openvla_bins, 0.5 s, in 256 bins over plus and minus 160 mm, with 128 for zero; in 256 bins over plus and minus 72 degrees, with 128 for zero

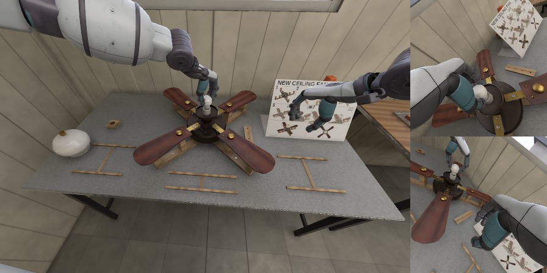R 340 -54 510, 0 66 76, -38 -70 61, 43, tips 21 26 153, 34 90 154, 9 90 155. L 6 -168 655, -2 66 75, -61 59 -53, 35, tips 22 -31 152, 34 -87 154, 9 -87 154. Base. Camera 619, 0 -67 -75

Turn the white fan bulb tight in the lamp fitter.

128 128 128 128 128 128 93 128 128 128 128 128 128 128 128 128 129 128 129 128 162 166 45 128 128 128 128 128 128 128 128 128 128 128 128
